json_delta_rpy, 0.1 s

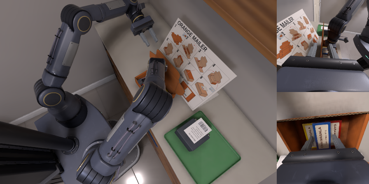R 515 -10 43, 0 0 -100, 11 99 0, 66. L 598 121 250, -12 -93 -35, -99 11 4, 40. Base. Camera 231 -288 865, 21 35 -91, 78 -62 -6

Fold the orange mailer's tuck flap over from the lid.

{"right": {"position": {"x": -1.9, "y": -0.6, "z": 12.1}}}
